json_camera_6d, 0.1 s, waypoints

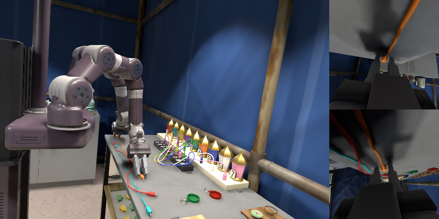R -95 262 827, 20 81 -55, 91 6 41, 22. L -324 169 1351, -37 58 72, -91 -5 -42, 22. Base. Camera 1223, 12 -99 -12
{"right": {"position": [-0.095, 0.262, 0.827], "rotation": [-0.370, 0.584, 0.722, 0.908, 0.063, 0.414], "gripper": 0.022}, "left": {"position": [-0.324, 0.169, 1.351], "rotation": [0.206, 0.812, -0.547, -0.906, -0.053, -0.420], "gripper": 0.022}, "base": [0.000, 0.000, 0.000]}

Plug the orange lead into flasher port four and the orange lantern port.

{"right": {"position": [-0.096, 0.266, 0.827], "rotation": [-0.371, 0.584, 0.722, 0.907, 0.060, 0.417], "gripper": 0.022}, "left": {"position": [-0.324, 0.172, 1.351], "rotation": [0.205, 0.812, -0.546, -0.906, -0.052, -0.419], "gripper": 0.022}, "base": [0.001, 0.000, 0.001]}
